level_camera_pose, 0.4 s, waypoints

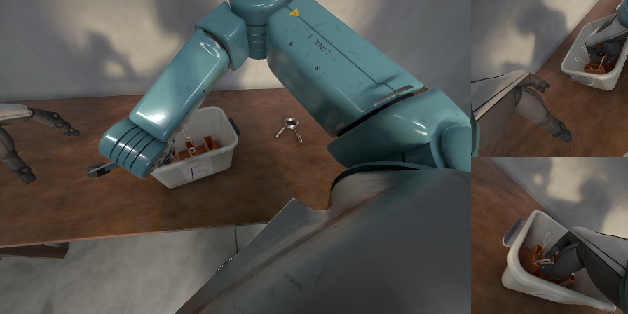R -189 361 265, -8 99 10, -15 -11 98, 5, tips 15 33 124, 16 61 126, 7 44 74. L -376 254 196, 0 100 0, -7 0 -100, 96, tips 15 12 123, 21 -106 124, 4 -106 125. Base. Head -40 54. Camera 490, 0 81 58, 100 0 0
R453590316492599510485489598005t500500500i500500500m500500500 L406563299500600500493500400096t500500500i500500500m500500500 B500500500 E500500

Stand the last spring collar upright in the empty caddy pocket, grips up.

R454579314492599510484489598005t500499500
